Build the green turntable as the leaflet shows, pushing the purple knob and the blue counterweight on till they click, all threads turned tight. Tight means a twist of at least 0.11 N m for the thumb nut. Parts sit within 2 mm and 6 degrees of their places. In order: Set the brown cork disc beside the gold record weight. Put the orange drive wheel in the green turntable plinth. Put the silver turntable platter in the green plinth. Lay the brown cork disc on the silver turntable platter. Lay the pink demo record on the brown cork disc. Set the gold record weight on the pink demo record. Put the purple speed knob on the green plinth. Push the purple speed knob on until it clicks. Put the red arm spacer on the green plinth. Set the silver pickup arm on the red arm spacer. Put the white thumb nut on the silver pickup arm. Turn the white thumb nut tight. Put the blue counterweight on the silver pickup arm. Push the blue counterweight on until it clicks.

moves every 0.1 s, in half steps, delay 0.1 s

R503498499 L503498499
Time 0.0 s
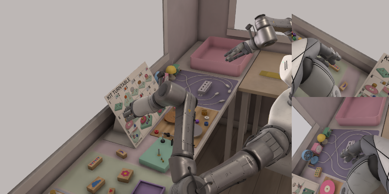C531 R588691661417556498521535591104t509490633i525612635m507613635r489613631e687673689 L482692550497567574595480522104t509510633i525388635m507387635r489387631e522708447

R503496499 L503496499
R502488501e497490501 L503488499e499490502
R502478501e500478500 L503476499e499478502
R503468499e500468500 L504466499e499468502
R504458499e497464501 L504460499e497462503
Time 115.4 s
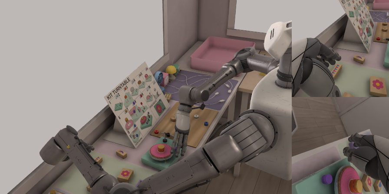C531 R521757575466594504496503400038t530602604i528652608m505659617r481648614e609685639 L430736525548586516520508402104t509510633i525388635m507387635r489387631e476703437

Rt496472495i489426530m500408504r504434513
Rt494453484i494415517m502402465r507401481
Rt495460484i500438501m503438446r506422446
Rt498479484i503466496r504466448
Rt500494492i501489497
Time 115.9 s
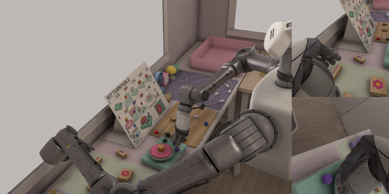C531 R521757575466594504496503400000t523552594i518559637m507548588r489544585e609685639 L430736525548586516520508402104t509510633i525388635m507387635r489387631e476703437

Rt500498496i500497499m500499496r500500494
R503500499t500499496r500500498
R501512498
R501524498
R501518498
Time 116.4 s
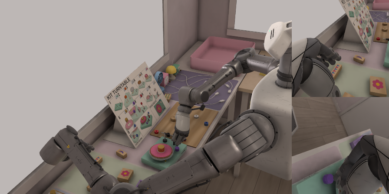C531 R520759575467594504496503400000t522547588i519551634m507547581r489543572e609686639 L430736525548586516520508402104t509510633i525388635m507387635r489387631e476703437

hold
hold
hold
R502502501
R502508501
R503512499
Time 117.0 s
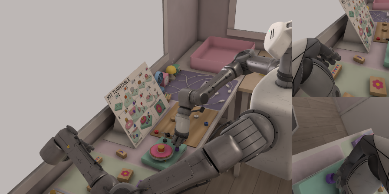C531 R520761575466594504496503400000t522547587i519550634m507547580r489543571e609688638 L430736525548586516520508402104t509510633i525388635m507387635r489387631e476703437

R502516501
R503522503i500502501
R503526503
R503528505
Ri499506502
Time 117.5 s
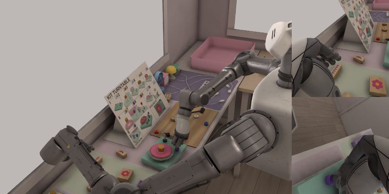C531 R520762574465594504497502400000t522547587i519547633m507547580r489543571e609689638 L430736525548586516520508402104t509510633i525388635m507387635r489387631e476703437

Ri499507503
Ri499508503
Ri498509503
R504520508
R505506506i498510503
R503492505i498510503
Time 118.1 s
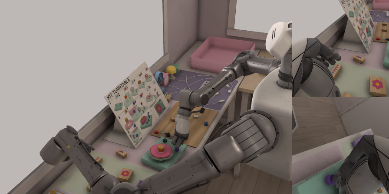C531 R520762574466594504496503400000t522547587i519548633m507547580r489543571e609689638 L430736525548586516520508402104t509510633i525388635m507387635r489387631e476703438

R502480501i498509503
R503474497i499505501
R505482497i501497499
Ri501495499
hold
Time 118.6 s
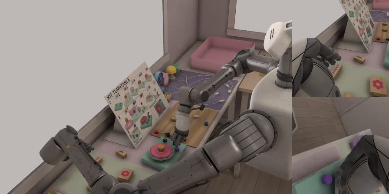C531 R520758575466594504496503400000t522548587i518557636m507547580r489543571e609686639 L430736525548586516520508402104t509510633i525388635m507387635r489387631e476703437

Ri500497499
Rt500500501i500501500
Rt498500515i498515503
Rt494484539i497537505
Rt489455544i498550500
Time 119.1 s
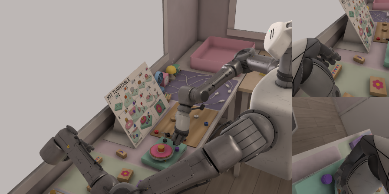C531 R520758575466594504496503400000t522548591i518557636m507547580r489543571e609686639 L430736525548586516520508402104t509510633i525388635m507387635r489387631e476703437

Rt489449529i500542496
Rt493459507
Rt497481498
Rt498489497
hold
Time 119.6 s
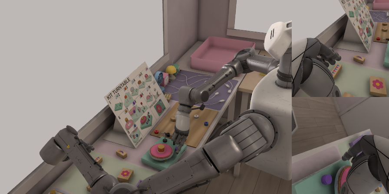C531 R520758575466594504496503400069t509493634i516610635m507547580r489543571e609686639 L430736525548586516520508402104t509510633i525388635m507387635r489387631e476703437

R499496502500502500500t501504500i500497500
R498488508500508500500t501508501i500494501
R493486515500514500500t502511501i500492500
R492488520499520502500t502510501i500495499
R487492527499524502500t502511500i500496498
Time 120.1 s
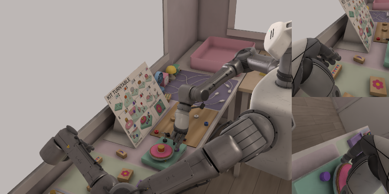C531 R519756577467594506491503400060t510498634i516602637m507547580r489543571e610686639 L430736525548586516520508402104t509510633i525388635m507387635r489387631e476703437

R484496531499526502500t502510500i500495499
R483500535500526500500t502510500i500493500
R483502535500524500500t502509500i500490500
R482504536499524502500t502510500i500489500
R482504538501526503500t502509500i500489500
